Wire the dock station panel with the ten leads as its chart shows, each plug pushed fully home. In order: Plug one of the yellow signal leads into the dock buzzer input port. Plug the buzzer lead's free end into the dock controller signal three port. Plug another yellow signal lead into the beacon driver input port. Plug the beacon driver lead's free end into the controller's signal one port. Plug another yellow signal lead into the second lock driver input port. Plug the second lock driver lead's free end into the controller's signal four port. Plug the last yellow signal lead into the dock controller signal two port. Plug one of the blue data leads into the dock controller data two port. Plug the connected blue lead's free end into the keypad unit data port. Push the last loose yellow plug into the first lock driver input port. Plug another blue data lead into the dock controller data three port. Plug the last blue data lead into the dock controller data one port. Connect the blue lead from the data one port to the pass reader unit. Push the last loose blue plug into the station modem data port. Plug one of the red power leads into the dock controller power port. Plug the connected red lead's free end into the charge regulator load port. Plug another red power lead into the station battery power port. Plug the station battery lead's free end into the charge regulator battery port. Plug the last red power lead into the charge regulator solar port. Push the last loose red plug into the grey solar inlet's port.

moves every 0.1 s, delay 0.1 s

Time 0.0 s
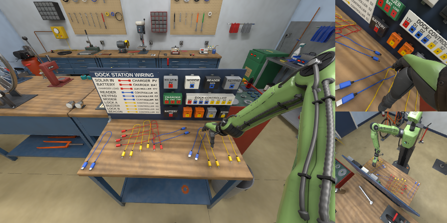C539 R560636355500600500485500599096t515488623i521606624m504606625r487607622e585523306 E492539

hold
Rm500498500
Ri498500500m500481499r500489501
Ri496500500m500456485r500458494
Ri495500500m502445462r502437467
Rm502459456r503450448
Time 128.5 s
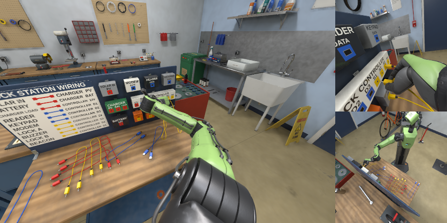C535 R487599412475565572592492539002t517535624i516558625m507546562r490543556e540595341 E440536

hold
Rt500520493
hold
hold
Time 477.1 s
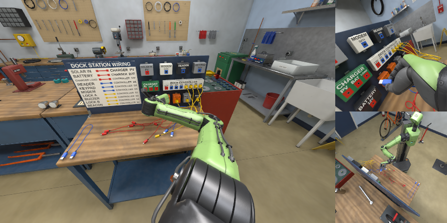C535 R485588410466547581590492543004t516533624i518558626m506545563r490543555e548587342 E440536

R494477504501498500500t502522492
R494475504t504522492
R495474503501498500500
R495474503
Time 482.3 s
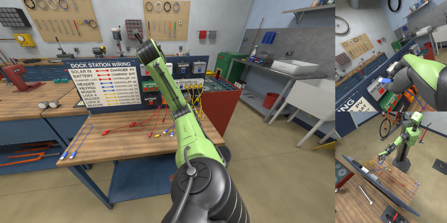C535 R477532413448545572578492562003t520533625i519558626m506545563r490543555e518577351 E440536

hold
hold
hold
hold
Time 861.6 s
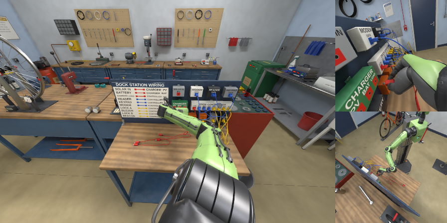C535 R530622421522563575597490480000t511537623i517559625m507545563r490543556e547596339 E440536

hold
hold
hold
R502499503498503502500
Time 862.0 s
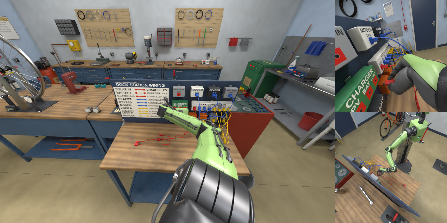C535 R530623420522563575597490480000t511537623i517559625m507545563r490543556e546596339 E440536

R505498506496507504500
R505499509496508505500
R505499510497507505500
R505498509498505504500
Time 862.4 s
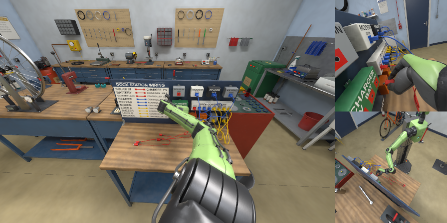C535 R532622423525568569596494471000t511537623i517559625m507545563r490543556e542596340 E440536

R504499507498503504500
R502499506
R500499505500500502500
R500500503
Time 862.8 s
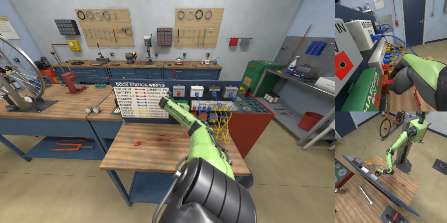C535 R533622427524571567595498468000t511537623i517559625m507545563r490543556e538595342 E440536

Rt508526489
hold
hold
hold
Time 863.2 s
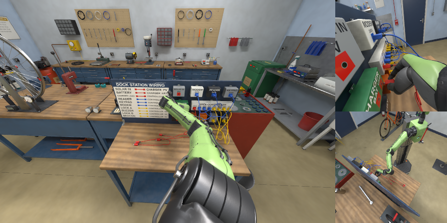C535 R533622427523571567595499468000t511537623i517559625m507545563r490543556e537595342 E440536

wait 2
R500499501500500501500
R500499503
R500499503500500501500
R500500502500500501500
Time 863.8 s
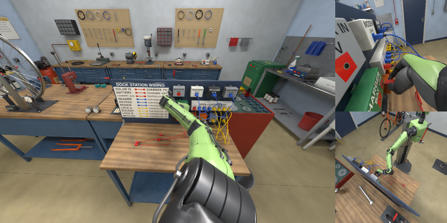C535 R533622428523571567595500468000t511537623i517559625m507545563r490543556e537595343 E440536

R500500502
R500500503500500501500
R501501504
R501501504501500501500
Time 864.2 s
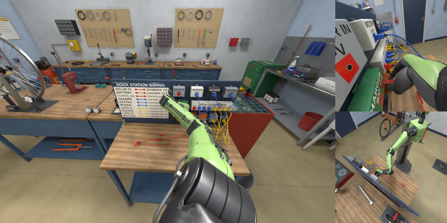C535 R533622429522571567595501468000t511537623i517559625m507545563r490543556e536594343 E440536

hold
R500501503
hold
hold
R500502503500501501500
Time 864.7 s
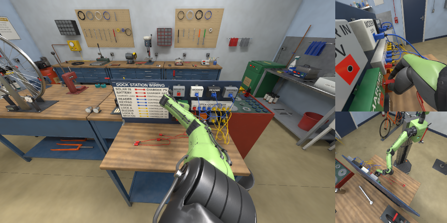C535 R533622430521571567595502467000t510537623i517559625m507545563r490543556e536594344 E440536

R500502503500502502500
R501502504500502503500
R501502504500503503500
R501502505500503503500
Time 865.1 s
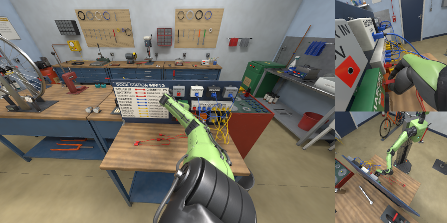C535 R533622430522572566593505464000t510538623i517559625m507545563r490543556e535594344 E440536

R501502505500502503500
R501502505500502503500t511525489
R501502505500502503500
hold
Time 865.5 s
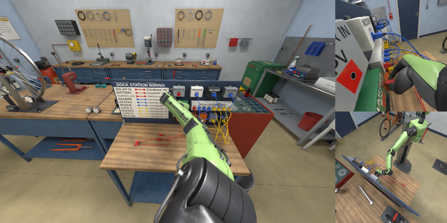C535 R533622430521573565591509460000t509538623i517559625m507545563r490543556e532593345 E440536

hold
hold
R501503506501501501500
R501503507501501502500
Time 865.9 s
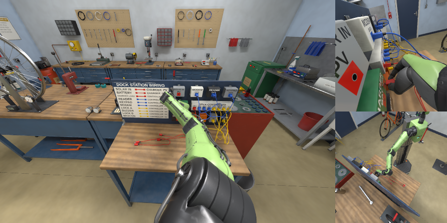C535 R533622431521573565591509460000t509538623i517559625m507545563r490543556e532593345 E440536

R501503508500501503500
R501504508500501503500
R501504509500501503500t513524490
R501505509501501503500
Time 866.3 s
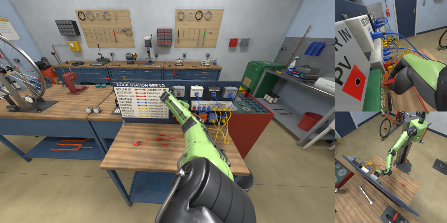C535 R533622432520574564590513457000t508539622i517560625m507545563r490543556e530592347 E440536

R501505509501501503500t510523491
R501505509500501503500
R501504507500501503500
R501504506501501502500
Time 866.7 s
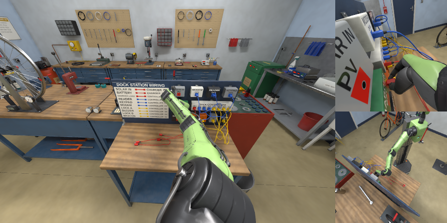C535 R533622433519574564588516455000t507540622i517560626m507545563r490543556e529591347 E440536

hold
hold
R500502504500500500500t508518493i502478491
R499501502500500499500t503506499i501492498
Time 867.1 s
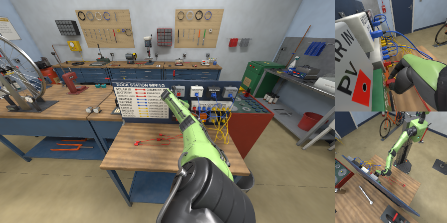C535 R533622433519574564587517454000t507540622i517560626m507545563r490543556e528591347 E440536

R499501501t500499500i501500500
Rt500498500i501502500
R499500500t501497500i501502500
R498498499500499499500t501496500i501503500
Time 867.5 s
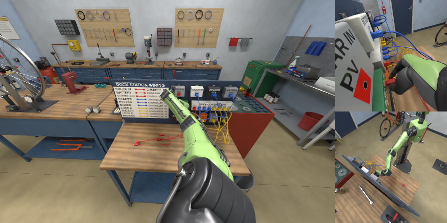C535 R533621432520574564587516454001t506538622i516563626m507545563r490543556e528591346 E440536

R493490497501498498500t504491501i500505499m500499505r500498504
R485483495503495498500t505492502i498505499m500498507r500497506
R472482494505488496500t506494502m500498507r500498508
R462486492507480494500t504497501i499499500m499500506
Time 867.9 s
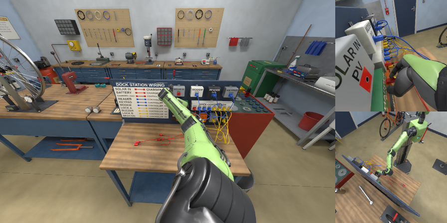C535 R528616430518572568590515460012t511529624i516569625m507543568r490540560e529592345 E440536

R458494491507477494500i500497500m499501504r500500504
R458502489505476495500t501497500i500499500m500500502
R458508486504476496500t501497500m500501502
R458512483503475497500r500500501
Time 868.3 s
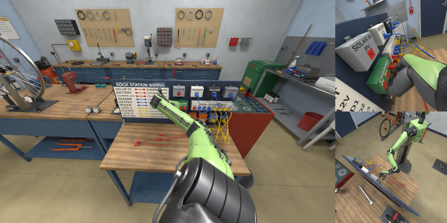C535 R509615426498564577599509495014t514527624i515568625m506543573r490540565e536597342 E440536

R458515478502475497500
R459517474501475498500
R461518470501474498500
R464519466500474498500
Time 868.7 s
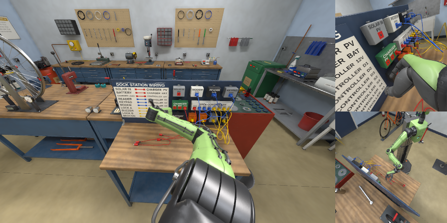C535 R491621415472562573595505532017t515525624i515569625m506544574r490540566e542602337 E440536

R468521463500475498500
R472523462499475499500
R478527462498474498500
R485528464498475496500
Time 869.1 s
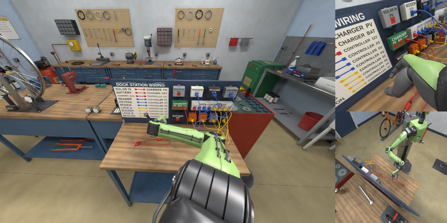C535 R477630398448564557576502565017t515525624i515569625m506544574r490540566e551603332 E440536

R495526476498481496500
R503522489498488496500
R503514497499494497500
hold
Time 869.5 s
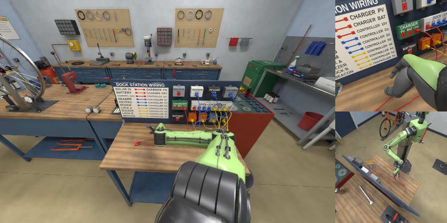C535 R475640389440568542557500582017t515525624i515569625m506544574r490540566e560598330 E440536

hold
R500500499500500500500
hold
B499500501
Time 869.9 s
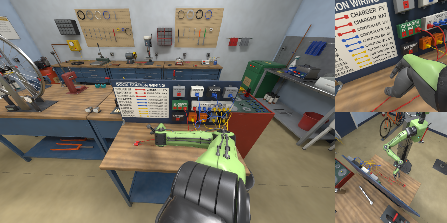C535 R475641389440569541557500582017t515525624i515569625m506544574r490540566e560598330 E440536

B495500510
B488500525
R500499499 B483499534
B485500529
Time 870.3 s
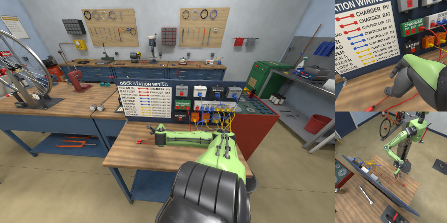C536 R476641389440569541556500583017t515525624i515569625m506544574r490540566e562598329 E440536

B493500513
R500501501
hold
hold
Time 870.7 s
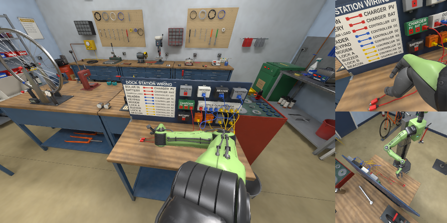C535 R475641389440569541557500582017t515525624i515569625m506544574r490540566e560598330 E440536

hold
R500500499500499500500
R496508501499496500500
R492517504498493499500
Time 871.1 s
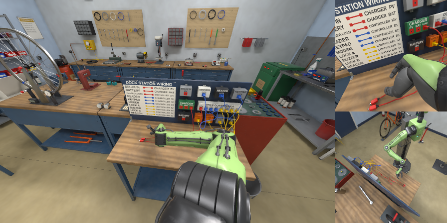C535 R475641389439569540555500583017t515525624i515569625m506544574r490540566e560598330 E440536

R490520506499488500500
R489519505500484501500
R490517504501483502500
R492516504501484503500
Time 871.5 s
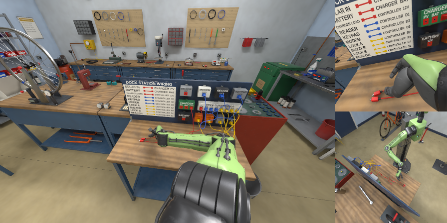C535 R470650391433569527538501592017t515525624i515569625m506544574r490540566e560602328 E440536

R492524505501486503500
R492533505501489502500
R492530502501494501500
R492522499500497501500
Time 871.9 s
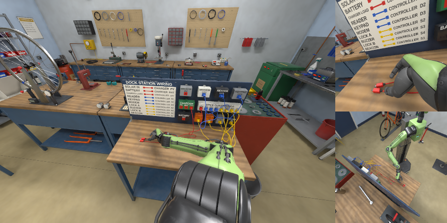C535 R467662392426566515520500598017t515525624i515569625m506544574r490540566e558609323 E440536

R495512498
hold
hold
hold
R493502500501500500500
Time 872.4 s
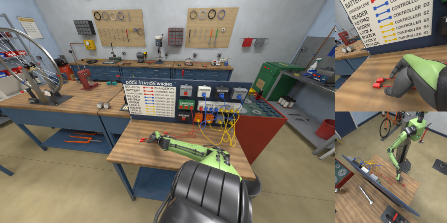C535 R465666392425565514519501598017t515525624i515569625m506544574r490540566e554615320 E440536

R486504499501499500500
R483507499501499500500
R483509499501499499500
R487511500
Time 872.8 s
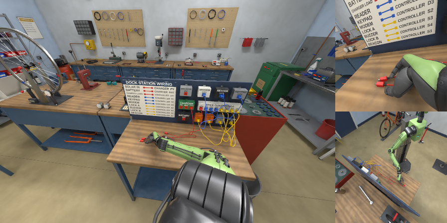C535 R460668391425565514518499598017t515525624i515569625m506544574r490540566e550620318 E440536

R492511500500499500500
R496509500
R499506501
R501503504
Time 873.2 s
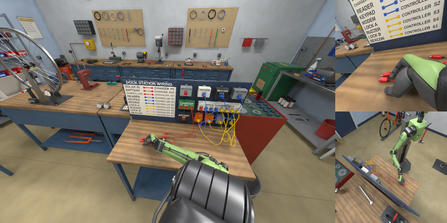C535 R456672391425565513516499599017t515525624i515569625m506544574r490540566e544624315 E440536

R502502508501501500500
R500501511
R498501510501500500500t498501500
R494501507501500500500
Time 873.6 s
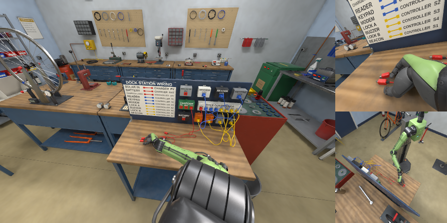C535 R456673394425565515517498598017t517524624i515569625m506544574r490540566e542624316 E440536

R491501503
R488501501t497501500
R488501500t496500500
R492501499
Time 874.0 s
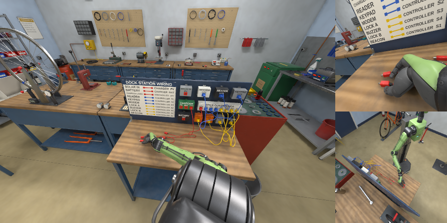C535 R453673395425564515517497598015t516526624i515569625m506544574r490540566e538625316 E440536

hold
R499502500t496497500
hold
Rt496496500
Rt496495501
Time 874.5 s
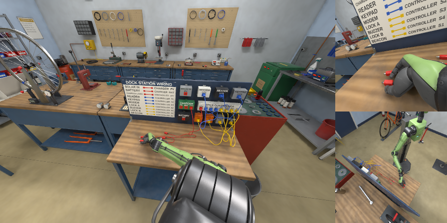C535 R451673395425565515517497598013t516528624i515569625m506544574r490540566e537626316 E440536

Rt498499501i500497500
R499502501501499499500t499503500i500494499r500500499
R499503501t501512497i502486496m500500497r500500497
R499503501501499499500t501521493i503479493
Rt501524491i504478492m500500497r500500497
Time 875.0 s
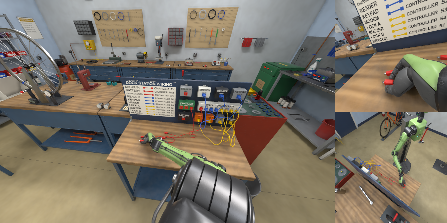C535 R451673395425565515516496599007t517531624i516562624m506544573r490540565e537626316 E440536

Ri503481492m500500497r500500497
Rt500521492i503480492m500500497r500500497
Rt500522491i502479491m500500497r500500497
R500501501m500500497r500501497
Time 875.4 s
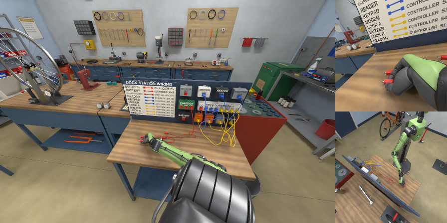C535 R451674395425565515515496599001t518535623i518559624m506544569r490540561e537626316 E440536

Rt501523491m500500497
hold
Rm500500497r500501498
hold
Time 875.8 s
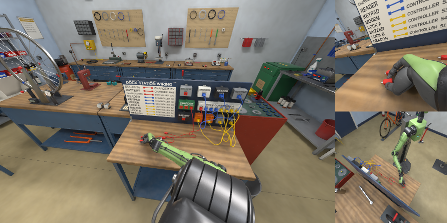C535 R451673395425565515515495599000t517536623i522558624m506544565r490541558e537626316 E440536

hold
Rt501523490i498478490m500501499r500501499
hold
hold
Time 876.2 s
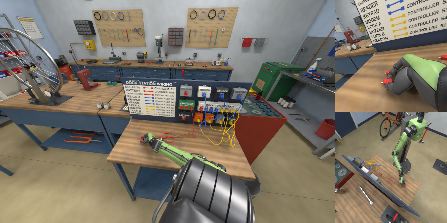C535 R451673395425565515515496599001t517536623i520559624m506544563r490542556e537626316 E440536

hold
R500488501500501500500
R500474502500502500500
R508462506500507498500t501516494i503484494
